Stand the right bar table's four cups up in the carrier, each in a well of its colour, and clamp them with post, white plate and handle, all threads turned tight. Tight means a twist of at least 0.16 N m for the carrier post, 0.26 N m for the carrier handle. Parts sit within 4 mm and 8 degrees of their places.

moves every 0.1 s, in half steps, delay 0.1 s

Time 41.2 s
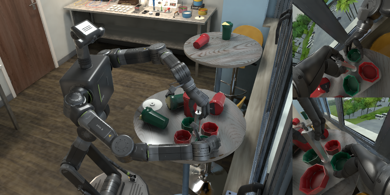C536 R549732473478571567595500531073t515505624i521592626m504593625r488592621l473589609e460703442 L543706489500600500420500560019t516471624i521438625m504436626r488443622l473441609e503668580

hold
hold
hold
L496500502502500496500
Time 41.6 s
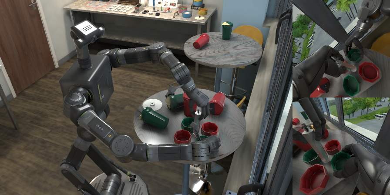C536 R549732473478571567595500531073t515505624i521592626m504593625r488592621l473589609e460703442 L543706489500600500420500560019t516471624i521438625m504436626r488443622l473441609e503667581

L494500502504500492500t499485496
L494502502
L496506502
L496510502
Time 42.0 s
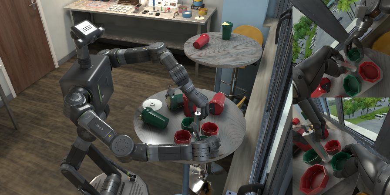C536 R548732473478571567595500531073t515505624i521592626m504593625r488592621l473589609e460703442 L543707489503600502420501560019t515471624i521438625m504436626r488443622l473441609e502667580

L498512504
L498510504500500498500
L498508504
hold
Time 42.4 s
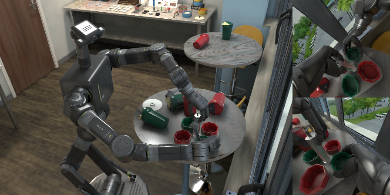C536 R549732473478571567595500531073t515505624i521592626m504593625r488592621l473589609e460703442 L543710489504600502420502560019t515471624i521438625m504436626r488443622l473441609e503668581

hold
Rt500527498i499485500m500492500r500495501 L498502502t500492498i500504499m500504498
Rt500530497i499484500 L498504502t501500500i500501500m500501500
Ri499483500m500491500 Lt500501500i500499500m500499500r500499500l500499500
R498502502r501496500 Lt500501500i500498500m500498500r500498500l500498500
Lt500502500i500497500m500497500r500497500l500497500
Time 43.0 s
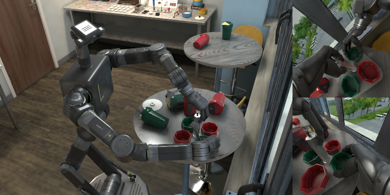C536 R548732473478571567595500531072t515505625i521592626m504592625r487592622l473589609e460703442 L543710489504600502420502560022t515473624i521437625m504436626r488442622l473441609e503669580

R498504502 L500500506t500502500i500497500m500497500r500496500l500496500
L506498512498500502500t500508500i500491500m500492500r500487500l500490500
L509498520498500504500t500509500i500489500m500489499r500487500l499483500
L513498524496500506500r500489500l500487500
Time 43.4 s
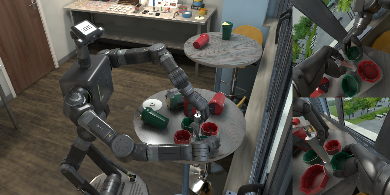C536 R549732473478571567595500532072t516505625i521592626m504592626r488592622l473589609e460703442 L543711490504600502420502560030t515476624i521432625m504431626r488436622l473435609e503669581

L507500526i500495500m500496500r500492500l500492500
L485498530498500504500
L461498525
L450496493500500500500
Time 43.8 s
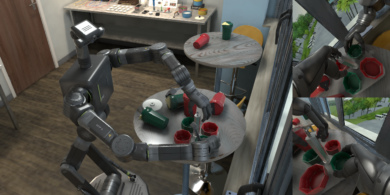C536 R549732474478571567595500532072t516505625i521592626m504592626r488592622l473589609e460703442 L544711495500600500420500560046t515483624i521423625m504422625r488423622l472421610e505670587

L443498454i500505500e487488458
Rt499531496i499485500m500493499r499496500 L436498428i501510500e480490433
R500504498500502500500 L438500420i500510500m502504499e476496427
L478500437i500502500m502508499e478502437
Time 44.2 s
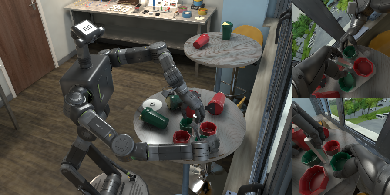C536 R548732474477571567594500533072t515503624i522590626m505590626r488591622l473589609e460703442 L535711489501600500419501559049t515484624i521422625m503417626r486419622l472420610e503668582

L523500467i500499500m500502500r501505499
L556498511r500501500l502502500
L561498550m500499500
L554498571i500499500m500499500
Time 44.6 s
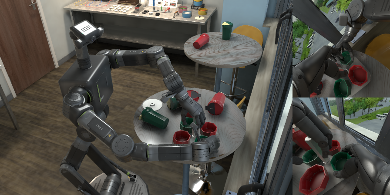C536 R548732473477571567595500533072t515504624i522591626m505592625r488592622l473589609e461703443 L536711481500600501420500560045t515484624i521424625m504423625r488422621l472420610e501669574

L538498575
L502498558
L467498535e507486542
L448496491e496484500
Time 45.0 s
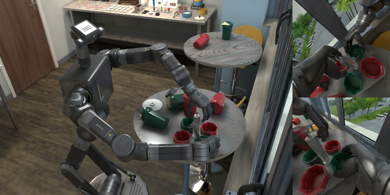C536 R548732473477571567595500532072t515504624i521591626m505591625r488591622l473589609e460703442 L544711495500600500420500560046t515484624i521423625m504423625r487422622l473421609e505671587

L443496452
Rt501532497i499486500r500496500 L434498424i501508500
L438498422i501510500
L478500439i500502500m501507499
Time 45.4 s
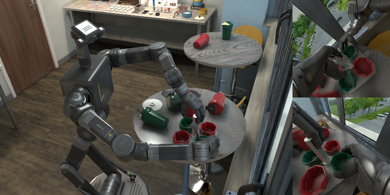C536 R548732474476571567594500533072t515503624i522590626m505591625r488591622l473589609e460703442 L535711489501600500419501559050t515484624i521421625m503417626r486418622l473421609e503668582

L523498467m500502500r501505499
L554498513i500498500r500501500
L559498550
L554498571e521500557
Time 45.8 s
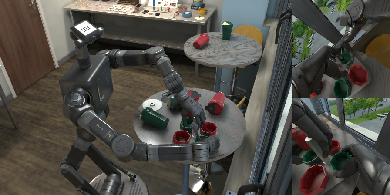C536 R548733473477571567594500533072t515504624i522591626m505592625r488592621l473589609e461703443 L536711481500600500420500560045t515484624i521423625m504423626r487423621l472420609e501670574

L538498573
L502498558
L465500535
R498502502 L448496493
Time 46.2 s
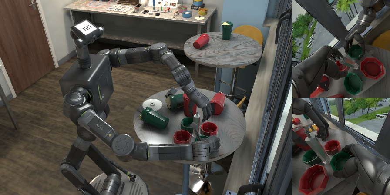C536 R548732473477571567595500532072t515504624i522591626m505591625r488591621l473589609e460703442 L544711495500600500420500560046t515484624i521423625m504423626r487422622l473420609e505670587

L443498452
L434498426i502509500m500499500e480490431
L438498422i501510499m501504499
L478498439i500502500m502507499
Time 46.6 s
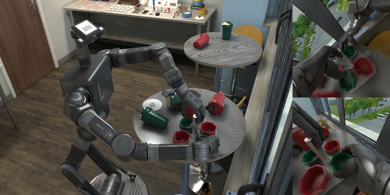C536 R548732474476571567594500533072t515503624i522590626m505591625r488591621l473589609e460703442 L535711489501600500419500559049t515484624i521422626m503417626r486418622l473420609e503668582

L521498467i500499500m501502500r501505499
L554498511r500501500
L561500550m500499500
L554500571
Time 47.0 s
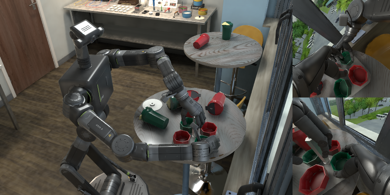C536 R548732473477571567594500533072t515504624i522591626m505591625r488591621l473589609e461703443 L536711481500600500420500560045t515484624i521423625m505423626r487423622l472420609e501670574

L542498571e518502559
L523496547e509494538
Le502496512
hold
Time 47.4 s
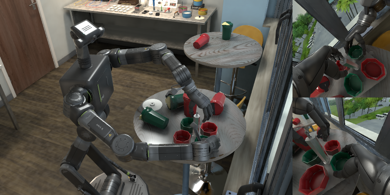C536 R548732474477571567595500532072t515504624i522591626m505591625r488591621l473589609e460703442 L546711494500600500420500560046t515484624i521423625m504423625r487422622l473420609e505670585

Rt502531497m499493500r501495501
hold
L486498512
L463496523
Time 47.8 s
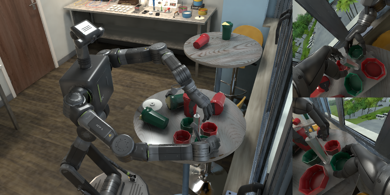C536 R548732473477571567595500532072t516504624i522591626m504592625r488591622l473589609e460703442 L545711494500600500420500560046t515484624i521423625m504423625r487422622l473420609e505670585

Rr500497500 L448494509
L443496470
L436498436i500508500
L430498420i500511500
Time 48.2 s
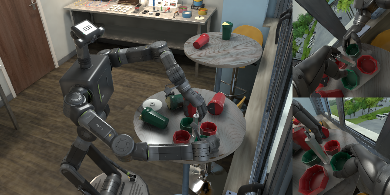C536 R548733474477571567594500533072t516503624i522590626m504591625r488591622l473589609e460703442 L538711494501600500419501559051t515484624i521414626m504421626r487422622l473420609e505669587

L456500429i500504500m501509499
L501500450i500500499r503508499e479502445
L542498489i500499500m500501500r501502499l503504500
L559496534
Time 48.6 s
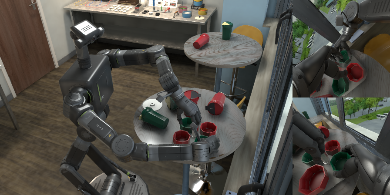C536 R548733473477571567594500533072t516504624i522591626m504591625r488591622l473589609e460703443 L531711480500600500420500560045t515484624i521424625m504423625r487422622l472420609e501669574

L558498564i500499500
Rt500532497i498485500r500496500 L548498575l500499500
L522498569
L483498550e511490554
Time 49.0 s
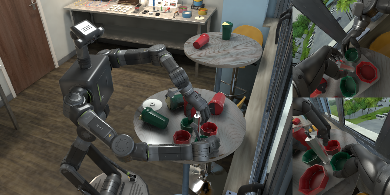C536 R548733473477571567595500532072t516504625i522591626m504591625r488591622l473589609e460703442 L543711490500600500420500560046t515484624i521423625m504423625r488423621l473421609e504670582

L454498515
L443498470
L438498436i501509500
L432498418i502513500
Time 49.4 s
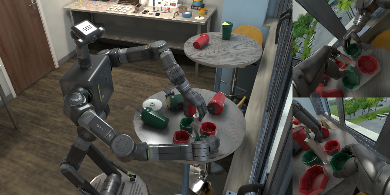C536 R548732474477571567594500533072t515503624i522590626m504591626r488591622l473589609e460703442 L538710494501600500419501559052t515484624i520413625m504421626r488423621l473420609e505668587

L454500427i500505500r500501500
L499500450i499500500m500503499r502507500l501502500
L538500489i500498500r500502500l504505500
L559498534l501501500
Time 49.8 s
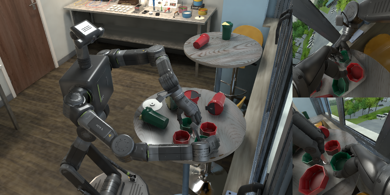C536 R548732473477571567594500533072t516504625i521591626m504591625r488591622l473589609e460703442 L531711480500600500420500560045t515484624i521425625m504423625r488422621l472419609e501669574

L558498562m500499500e519504545
L550498575r500499500e520498561
Re500496498 L520498569
Rt499532496i499486500m501493500 L483498552
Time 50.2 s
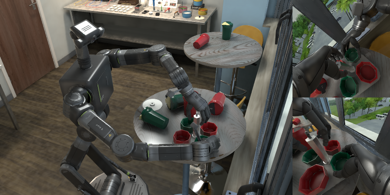C536 R548732474477571567595500532072t516504625i521591626m504591625r488591622l473589609e460703442 L543711490500600500420500560046t515484624i521423625m504423625r487423621l473420609e504670582

L454496513
L445498469
L438500436i501507500
L430500418i502510500
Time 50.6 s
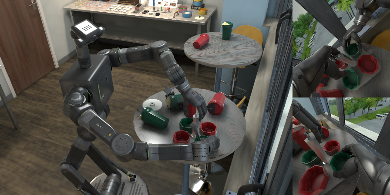C536 R548732474477571567594500533072t514502624i522589626m505590626r488591622l473589609e460702442 L538710494501600500419501559050t515484624i519415625m504423625r487422621l473420609e505669587

Rt502534497i498490500m499496500 L456500427
L499498448i500501500m501504500r502507500
L538498487i500499500m500501500
Ri499486500m500493499 L559498532
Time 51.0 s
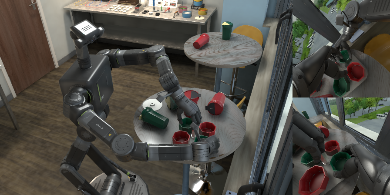C536 R548733473477571567594500533072t516504624i521591626m504592626r488592622l473589609e460702442 L531711480500600500420500560045t515484624i521424625m504422625r487422622l472420609e501669574

L553498553498490500500t500495500i500504500m500505500r500505500l500505500e513500530
L535498549498470500500e506490518
L515498528500456500500t500498500i500501500m500501500e492482492
L504498510500452500500t501489498i500506499m500502499
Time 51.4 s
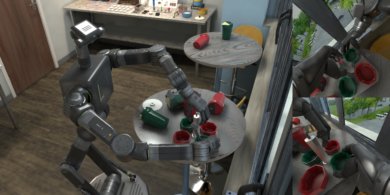C536 R549733474477571567595500532072t516504624i521591626m504591625r488592622l473589609e460702442 L542711488500600500415500552039t515480624i521427625m504427625r487426622l472424609e502669578

L500498502500464498500t500497500i500502500m500501500
L498498502500482498500t501491498i500506499m500504499
Lt500505501i500498501m500500501
Rt499530497i499485500m500492500
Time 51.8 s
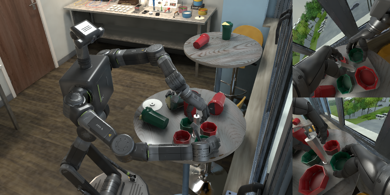C536 R548733473477571567595500532072t516505624i521591626m504592625r488592622l473589609e460702442 L542711488500600500404500529029t515474624i521431625m504428625r487427622l472425609e500667574

L500498504500500500500t499506501
Lt500498500i500504500m500503500r500503500l500503500
L498498504t500495500i500507500m500506500r500505500l500505500
L498496506t500495500i500507500r500505500l500505500
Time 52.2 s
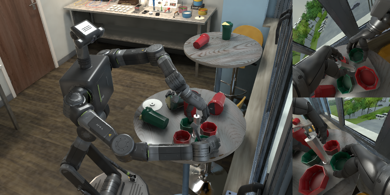C536 R548733473477571567595500532072t516504624i521591626m504592626r488592622l473589609e460702442 L542711489500600500404500529034t515478624i521429626m504429626r487428622l472426609e500667574

L500496508t500496500i500507500m500506500r500505500l500505500
Lt500496500i500507500m500506500r500505500l500505500
Lt500501500i500502499m500506500r500505500l500505500
Rt498531496i500485500 L498498504500502500500t500492498i500507498m500502499r500507500l501507500
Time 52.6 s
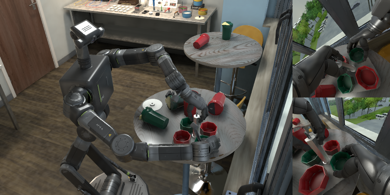C536 R548733473477571567595500532072t516504624i521591626m504592626r488592622l473589609e460702442 L542711489500600500404500529022t515473625i521437626m504436626r487435622l472433609e501667575

L496498504500514500500t502475492i499515495m500506497r500508500l501508500
L496498504500528500500t504461483i499522491m501510495
L498498506500536500500t503467486i499519492
L500496504500536500500t502470487i498517493m501511495
